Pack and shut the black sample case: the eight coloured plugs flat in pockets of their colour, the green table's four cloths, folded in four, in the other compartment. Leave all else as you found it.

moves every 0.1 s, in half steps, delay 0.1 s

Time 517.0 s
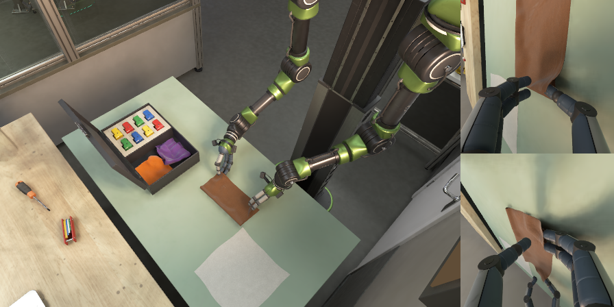C557 R499801424481571432554565553019t500482646i512518647m488518646e578719505 L535801383436570467553571547019t500519645i512482646m488483646e640721415

R517472509510490505500t500499500i500501500m500501500 L531478509i500499500
R515462498519482512500 L538472505499496498500i500499500
R516456492524476516500t500498500i500503500m500502500 L546466503498496497500t500501500m500499500
R517456490527470518500t500498500 L553460503497494495500
R517462490527468518500t500497500i500503500m500503500 L555460502497494495500t500502500i500499500m500498500
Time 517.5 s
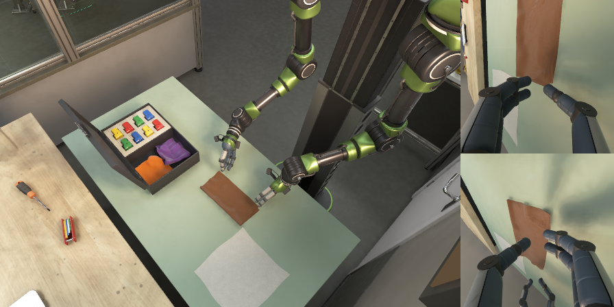C557 R503795425483575437546563563021t500481646i512518647m488519646e583718509 L543796385437570466553570548019t500519645i512482646m488483646e648720417

R517472485528466516500m500502500 L557466501497494495500t500501500
R514482480527464514500t500497500i500503500m500503500 L556470499497496495500t500501500i500498500
R511488472526464512500 L556474499498496497500t500501500m500499500
R510490466526464512500t500497500i500503500m500503500 L556476496498496497500m500499500
R507490461526464512500t500498500 L559478497498496497500t500501500i500499500
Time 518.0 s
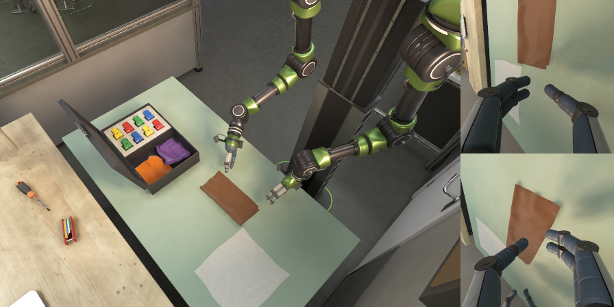C557 R506790422487585449522553582028t500477646i512522647m488522646e582718510 L554789385441572463553569549023t500520645i512481646m488481646e658718421

R506490459526462512500t500497500i500503500m500503500 L558478495498496497500t500502500i500499500m500498500
R505492457526462512500 L559478497t500501500i500499500
R505494455526462512500t500497500i500503500m500503500 L560478494498496497500t500502500i500498500
R504494453526462512500m500502500 L562480495t500501500m500499500
R504496456527462510500t500498500i500503500m500503500 L561480493498496497500t500502500i500498500m500499500
